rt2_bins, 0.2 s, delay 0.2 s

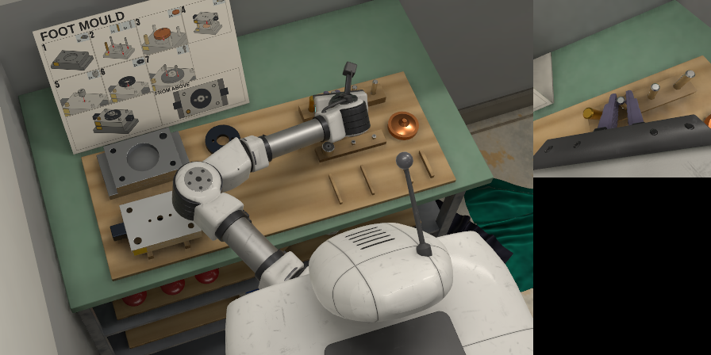R 810 -202 60, 71 -11 -70, -16 -99 0, 15. Base. Camera -196 278 1684, 46 -15 -88, -30 -95 1

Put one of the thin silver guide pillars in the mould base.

0 129 128 128 128 128 128 255 128 128 128
